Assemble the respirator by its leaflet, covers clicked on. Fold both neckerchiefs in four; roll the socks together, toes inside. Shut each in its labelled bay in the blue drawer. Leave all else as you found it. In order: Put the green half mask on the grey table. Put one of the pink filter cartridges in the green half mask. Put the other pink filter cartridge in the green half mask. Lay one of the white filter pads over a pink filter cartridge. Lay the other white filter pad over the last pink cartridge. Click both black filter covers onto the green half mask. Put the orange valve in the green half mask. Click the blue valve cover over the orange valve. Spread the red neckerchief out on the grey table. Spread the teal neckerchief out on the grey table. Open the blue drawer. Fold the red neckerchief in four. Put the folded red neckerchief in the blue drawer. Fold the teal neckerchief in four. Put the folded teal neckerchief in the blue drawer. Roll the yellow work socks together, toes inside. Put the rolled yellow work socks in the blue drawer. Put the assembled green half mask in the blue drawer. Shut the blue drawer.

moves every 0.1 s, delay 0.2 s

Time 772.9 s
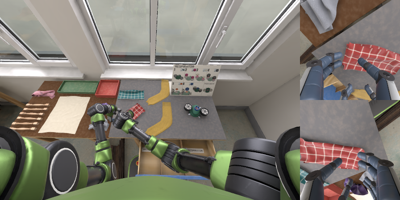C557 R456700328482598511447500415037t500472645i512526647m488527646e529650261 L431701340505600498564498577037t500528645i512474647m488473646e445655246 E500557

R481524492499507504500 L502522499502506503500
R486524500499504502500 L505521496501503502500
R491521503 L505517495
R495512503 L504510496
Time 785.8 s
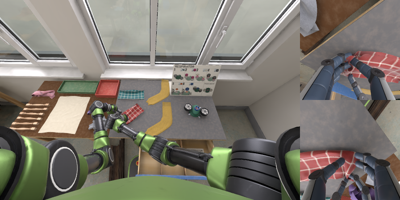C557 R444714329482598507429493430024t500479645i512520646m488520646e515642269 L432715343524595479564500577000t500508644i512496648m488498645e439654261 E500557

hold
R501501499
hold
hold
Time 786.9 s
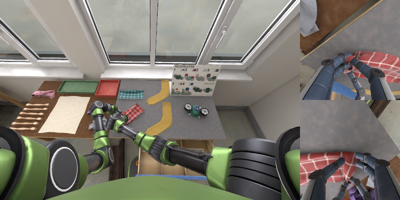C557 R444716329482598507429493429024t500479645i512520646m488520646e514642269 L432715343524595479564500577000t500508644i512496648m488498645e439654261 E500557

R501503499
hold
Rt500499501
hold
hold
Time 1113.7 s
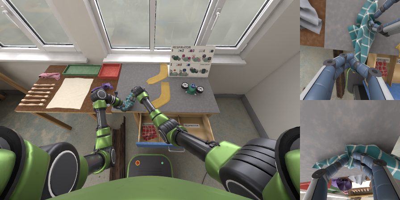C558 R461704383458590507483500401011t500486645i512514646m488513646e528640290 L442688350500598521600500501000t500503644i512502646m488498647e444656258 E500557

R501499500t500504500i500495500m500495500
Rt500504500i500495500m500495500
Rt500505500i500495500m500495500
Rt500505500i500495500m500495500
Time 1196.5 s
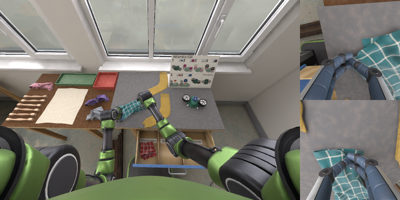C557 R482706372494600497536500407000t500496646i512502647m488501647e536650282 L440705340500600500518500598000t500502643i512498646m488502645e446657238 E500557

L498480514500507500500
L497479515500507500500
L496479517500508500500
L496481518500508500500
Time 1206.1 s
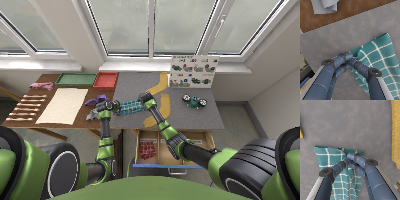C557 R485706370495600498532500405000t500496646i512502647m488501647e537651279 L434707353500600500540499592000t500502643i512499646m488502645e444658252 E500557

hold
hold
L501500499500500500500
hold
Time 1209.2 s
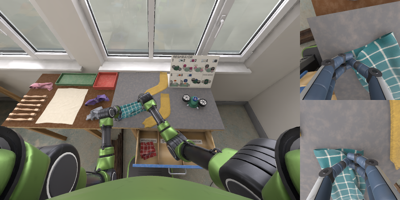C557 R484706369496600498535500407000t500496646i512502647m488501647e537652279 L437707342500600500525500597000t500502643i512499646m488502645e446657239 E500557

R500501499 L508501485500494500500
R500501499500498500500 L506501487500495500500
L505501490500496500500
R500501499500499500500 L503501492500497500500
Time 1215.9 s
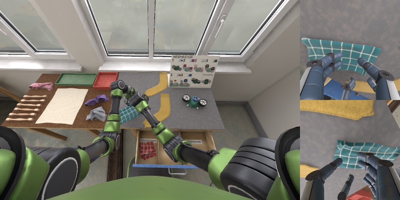C557 R480696362481598511427493432035t500473645i512526646m488526647e532651277 L464696374501599486586506551035t500527645i512474646m488474646e446650287 E500557

R496509500500508501500 L518509510500505500500
R498505500500505500500 L511505506
R500503499
hold
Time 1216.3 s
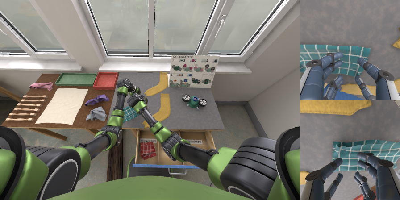C557 R479699362481597512420492440035t500473645i512526646m488526647e530650278 L471700378500599486589506544035t500527645i512474646m488474646e448648292 E500557

L501499499
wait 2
R501502499 L501501499
R502504499500501500500 L501504500
R503508499 L502507500
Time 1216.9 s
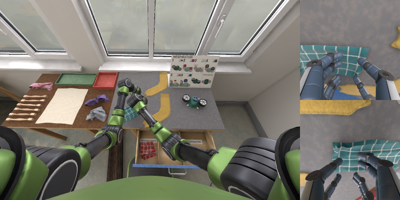C557 R479700362482598512420492441035t500473645i512526646m488526647e530650279 L471700379500599486589506544035t500527645i512474646m488474646e448648292 E500557

R504510499500502501500 L503509501501501500500
R505511499 L504511501
R505511499500502501500 L504511501
R504509499 L503509500
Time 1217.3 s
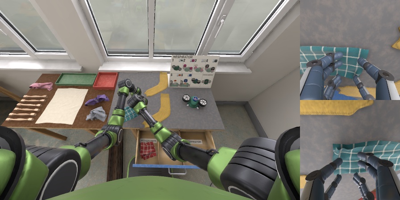C557 R480703362482597512419492442035t500473645i512526646m488526647e531650278 L472703379500599486590506544035t500527645i512474646m488474646e448647293 E500557

R502507499 L502506500
hold
hold
L500500499500500501500
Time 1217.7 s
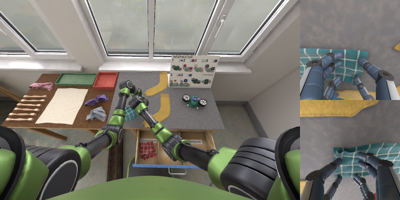C557 R481706362481597513418491444035t500473645i512526646m488526647e531650278 L473706379500599486590506544035t500527645i512474646m488474646e448647293 E500557

R501499499
hold
hold
R500500500
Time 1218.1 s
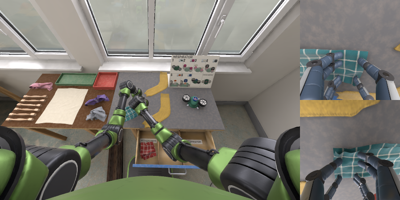C557 R481706362481597513418491443035t500473645i512526646m488526647e531650278 L473706379500599486590506544035t500527645i512474646m488474646e449647293 E500557

R500501500 L501500499
R500502500 L501502499
R500502499 L501503499
R500502499 L500503498
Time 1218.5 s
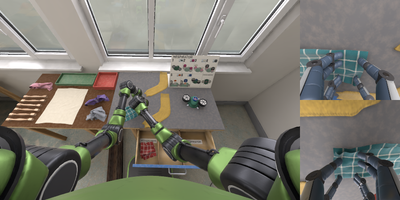C557 R481706362481597513418491443035t500473645i512526646m488526647e531650278 L473706379499599486590506544035t500527645i512474646m488474646e449647293 E500557

R500503499 L500503498
hold
hold
R500502499499500500500
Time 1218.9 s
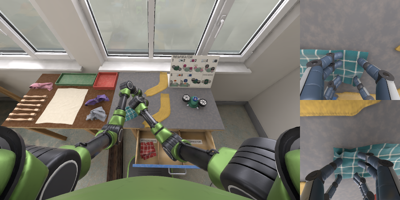C557 R481707363481597513418492443035t500473645i512526646m488526647e531650278 L473707380500599487590506544035t500526645i512474646m488474646e448647293 E500557

Rt500499501
hold
R500502499 Lt500501501
Rt500499501
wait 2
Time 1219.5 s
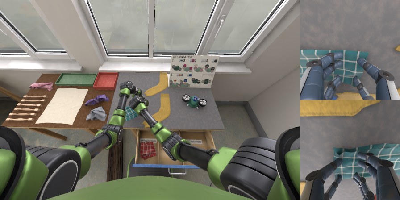C557 R481707363482598513418492444035t500473645i512526646m488526647e531650279 L473707380500599487590506544035t500526645i512474646m488474646e448647294 E500557

R500503499500500500500 L500503498500500499500t500502501
R500503499501501499500
R500502499501501498500 L500503498501499498500
R500502499501500498500 L500503498
R500502499
Rt500498501 L500503498500500500500
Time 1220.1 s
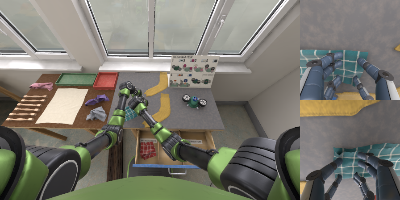C557 R481707363484598514417494444035t500473646i512526646m488526647e530650279 L473707380502599488590503544035t500526646i512474646m488474646e448648293 E500557

R500502499500500500500
hold
Rt500499500
R501503500 Lt500503500
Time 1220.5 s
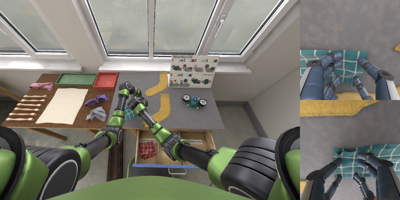C557 R480707363485598515417495444036t500473646i512526646m488526647e530650279 L473707380503599489590502544035t500526646i512474646m488474646e448648292 E500557

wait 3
R501502499500500500500 L501503499500500500500t500502501i500499501
L501503499500500499500
R501503499501501499500 L500503499500500498500
R500503499501501498500 L500503498501500497500
R500503499501501498500
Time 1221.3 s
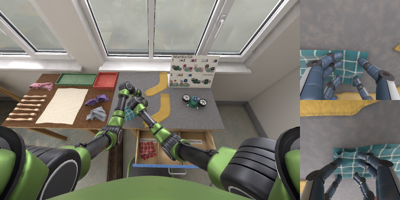C557 R480707363485598515417496444036t500473645i512526646m488526647e530650279 L473707380504599489590502544036t500527645i512474646m488474647e448648292 E500557

hold
hold
hold
Ri500501501 L501503499t500500501
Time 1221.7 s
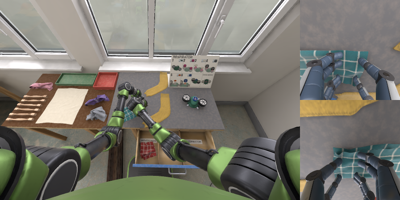C557 R480707363487598516417498445036t500473646i512525646m488526647e529650279 L473707380505599490590500544037t500528646i512474646m488474646e447648292 E500557

R501503500499500501500 L501503499499500501500t500499500i500499502
Ri500501502
hold
R501503500500500501500
hold
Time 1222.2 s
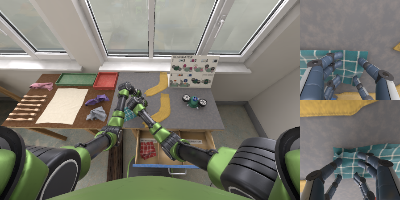C557 R480707363486598515417497445036t500473646i512525647m488526647e529650279 L473707380504599489590501545036t500527646i512474647m488474646e448648292 E500557

Li500499501
R501503499
Lt500500499
hold
Rt500504500i500496500m500496500 Lt500495499i500505500m500504500
R501503500500500500500t500505500i500494500m500495500 L500504498499500500500t500496500i500506500m500505500
Rt500505500m500495500 L500503499499500501500t500496500
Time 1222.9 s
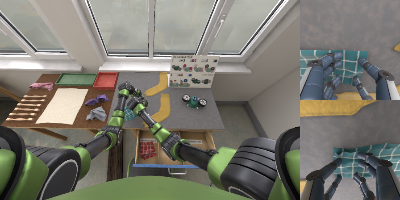C557 R480707363485598515417496445036t500473646i512525647m488526647e530650279 L473707380504599489590501545036t500527645i512474647m488474646e448648292 E500557

R502503500499500501500t500505500i500494500m500495500 L501503499t500496501i500505500m500505500
Rt500505500i500494500m500495500 L502503499499501501500t500496500i500505500m500505500
Rt500505500m500495500 Lt500496500i500505500m500505500
R502504499t500505500i500494500m500495500 Lt500495500i500505500m500505500
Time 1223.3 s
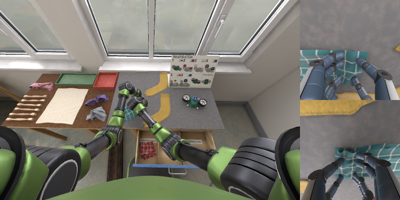C557 R480707363484598515417495445025t500479646i512521647m488520647e530650279 L473707380503599489589503545025t500522645i512479646m488480647e448648293 E500557

R502504499500499501500t500505500i500494500m500495500 Li500504500m500505500
R502504499499499501500t500505500m500495500 Lt500496500i500504500m500505500
R502503499t500505500i500494500m500495500 L500503499499500501500t500496500i500504500m500505500
R502504499499500501500t500505500i500494500m500495500 Lt500496500i500504500m500505500
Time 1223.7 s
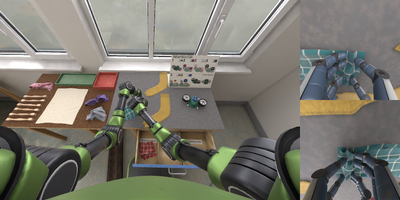C557 R480707363483598514417494444014t500485646i512518647m488514647e530650279 L473707380502599488590503544015t500517645i512484646m488486647e448648293 E500557

Rt500505500i500494500m500495500 Lt500496501i500504501m500505500
R502504499499500501500t500505500i500493500m500494500 Lt500496501i500504501m500505500
R502504499499499501500t500505500i500493499m500493499 Lt500496500i500504500m500505500
R503504499499499501500t500505500i500492499m500494500 Lt500495500i500505500m500505500
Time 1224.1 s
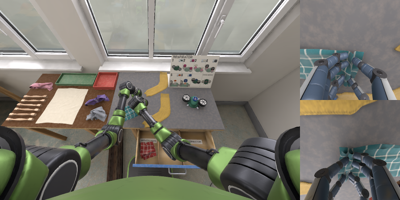C557 R480707363482597513418492444005t500490646i512515648m488509647e530650279 L473707380502599488590504544005t500512645i512488646m488492647e448647293 E500557

Rt500506500i500492499m500493500 L501504498499500501500t500494500i500505500m500506500
Rt500501499m500493499 Li500505500m500506499
R502504499t500501499i500492499m500496498 L500504498t500500499i500506500
Ri500491498 L500504498t500492496i500506497m500508496
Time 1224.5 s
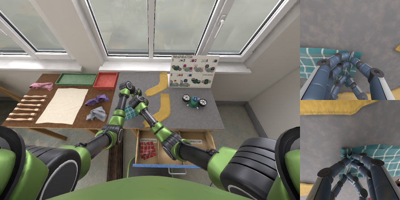C557 R480707363480597512418490443000t500493647i512512648m488506649e531650279 L473707380501599488590505544000t500509646i512491647m488494648e448647294 E500557

Ri500491498m500497498 L500503498t500482491i500513494m500516492
Ri500491498 Lt500473485i500519490m500522488
Rt500508497i500493497m500492497 Lt500472484i500520490m500524487
Rt500517491i500486493m500485493
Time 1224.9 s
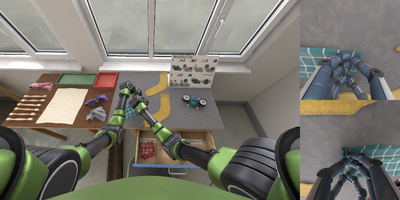C557 R480707363480597511418490443000t500491646i512510648m488505648e531650280 L473707380501599487590505544000t500508646i512494646m488496648e448647294 E500557

Rt500526485i500479489m500478488 Lm500523487
Rt500526484i500479489m500476487
hold
hold
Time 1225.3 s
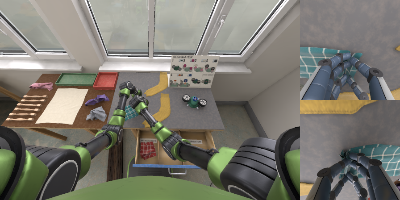C557 R480707364480597512418490443000t500494645i512507646m488505648e531650279 L473707380501599487590505544000t500507645i512494646m488496648e448647293 E500557

hold
R501501498 L500500499
R501498497 L500497499
R501495497 L499494499
R500491497 L499490499
R500489497 L499487499
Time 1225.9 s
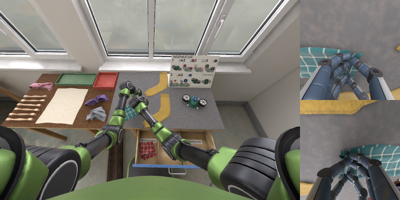C557 R480706363480597512418490443000t500494645i512506646m488505648e531650279 L473707379501599487590505544000t500507645i512494646m488496647e448648293 E500557

R500487497 L499486499i500519490
R500487498 L499486499
R500487498 L499486499
R499486498 L499486499
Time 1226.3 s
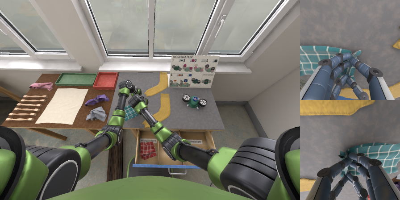C557 R480702363480597512418490443000t500494645i512506646m488505648e531650279 L472702379501599487590505544000t500506645i512494646m488496647e448648292 E500557

R499486498 L499486499
R499487498 L499486499
R499489498t500523487i500482491m500479488 L499488499
R500491498t500517491i500486493m500483491 L499490499
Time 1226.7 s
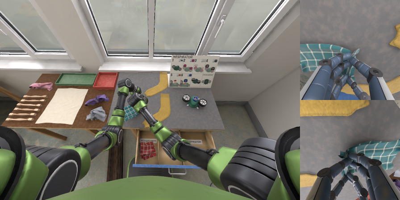C557 R479698362480597512418490443000t500494645i512506646m488505648e530650279 L472698378501599487590505544000t500506645i512494646m488496647e448648292 E500557

R500493499t500512495i500491496m500487494 L500492499
Rt500514493i500489495m500485493 L500495500
Rm500486493
Rt500512494i500490496m500487494
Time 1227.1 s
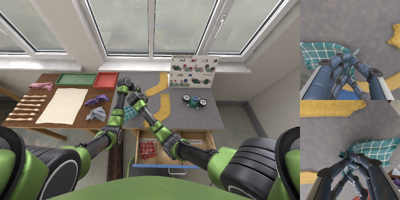C557 R479695362481597511418490443000t500494645i512507647m488505648e530650279 L472696378501599487590505544000t500506645i512494646m488496647e448648292 E500557

hold
Rt500515493i500488495m500485493
Rt500517491i500486493m500483491
R500497498t500521489i500483492m500480490 L500497499
R498494497t500523486i500482490m500478488 L498494498
R496490496501500499500t500525485i500480489m500477487 L496490497
R494487496 L494486496501499499500
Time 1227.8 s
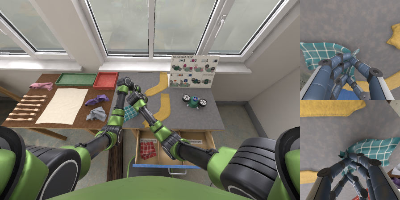C557 R479695362481597511418490443000t500494645i512506647m488505648e530650279 L471695378501599487590505544000t500506645i512494646m488496647e448648292 E500557

R493485496501500499500 L492484495
R492483495501500499500 L491482494
R492482495501500498500t500520489i500484492m500481490 L491482494500499500500
R491481495502499498500t500514493i500489495m500486493 L491481494
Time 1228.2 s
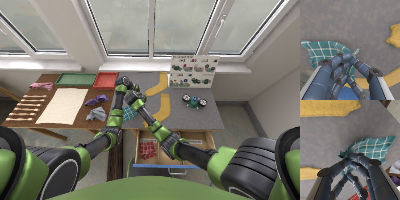C557 R476690361482598513418492443000t500494645i512506646m488505648e528649279 L469690377502599488589504544000t500506645i512494646m488496647e447648291 E500557

R492482495t500512495i500491496m500487494 L491481494500499500500
R491482495501499499500 L491481494
R491481495501500498500 L491482494
R491481495t500512494m500487494 L492482494500499499500
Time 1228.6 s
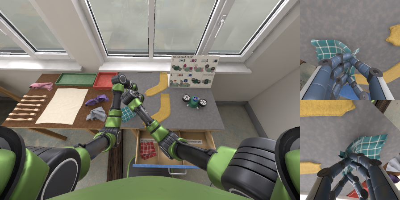C557 R473684360484598514418495443000t500494645i512507647m488505648e526648280 L466684375502599488589504545000t500506645i512494646m488496647e446649290 E500557

R492481495501499499500 L492482494
R492482495501498499500 L491481494500499499500
R492481495501498499500 L491481494500499499500
R492481495501498499500 L491481494501498499500
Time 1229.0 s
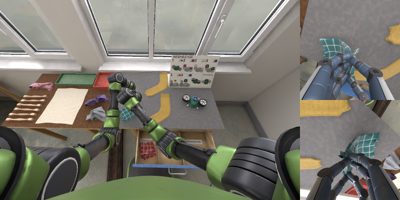C557 R470678358485598515419497442000t500494645i512507647m488505648e523647281 L463678373503599488589503546000t500506645i512494646m488496647e445649290 E500557

R492482495501498500500 L491482494
R492482495501498500500 L491482494501498499500
R493482495502498500500 L491482494
R493481495502497500500 L491481494500498499500
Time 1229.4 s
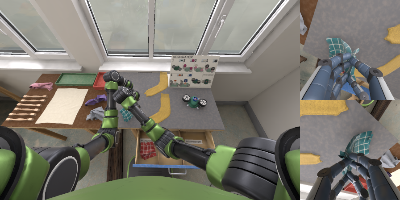C557 R467672357485598516420498440000t500494645i512507647m488505648e521646281 L459672372505599489588501548000t500506645i512494646m488496647e443649289 E500557

R493482495 L491481494
R492482495501498499500 L491481494500498499500
R493482495501496499500 L491482494501497500500
R495483496502493499500 L492483494501494499500
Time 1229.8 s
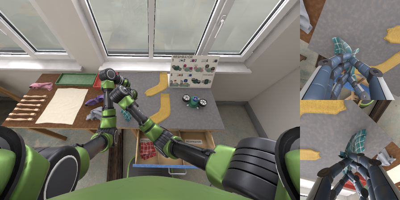C557 R465666356485597517422499438000t500494645i512507647m488505648e518644282 L456666370506599490587500550000t500506645i512494646m488496647e442649290 E500557

R498483497502491500500 L493484493501492499500
R499484498502490500500 L493484493501490499500
R500484499502489501500 L493484494501490500500
R499484499502489500500 L493484494501490500500
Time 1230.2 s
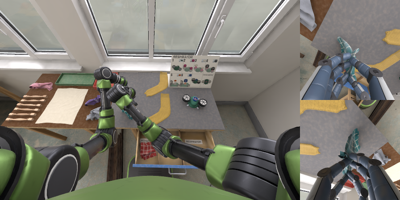C557 R463660355484597518428501431000t500494645i512507647m488505648e518644281 L453660368508599492582498557000t500506645i512494646m488496647e441649289 E500557

R499484499502489500500 L494484494501490500500
R499484498502489500500 L494484494502490499500
R500486500503487501500 L494486494502488500500
R502490502503485502500 L495490495502486500500
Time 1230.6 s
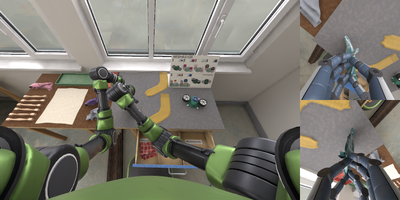C557 R462655355482597518438503422000t500494645i512507647m488505648e518644281 L451655367509599494575497566000t500506645i512494646m488496647e440650288 E500557

R504494504502483502500 L496494495501484501500
R504497505502482503500 L497496496501483501500
R504497506502481503500 L498497496501482501500
R504497507502481503500 L498497496502482501500
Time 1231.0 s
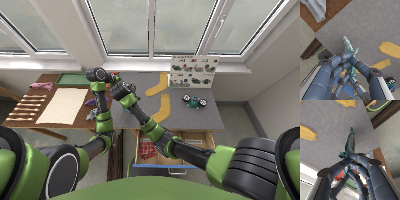C557 R463653356477596516453504412000t500494645i512507647m488505648e521646281 L449652365510599497562496578000t500506645i512494646m488496647e440651286 E500557

R504497506502481502500 L499498496502483501500
R504498506502483502500 L499497496502484501500
R503498505502485502500 L500498496501487501500
R502498504501489502500 L500498497501489501500
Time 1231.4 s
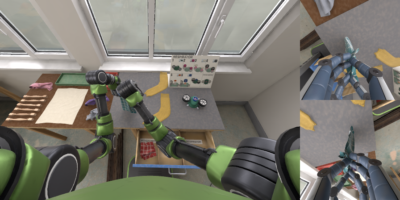C557 R463652358471595512474505404000t500494645i512507647m488505648e524647282 L448652365509600501545495589000t500506645i512494646m488496647e441652282 E500557

R501498502501492502500
L500498498501496500500
hold
R501499499
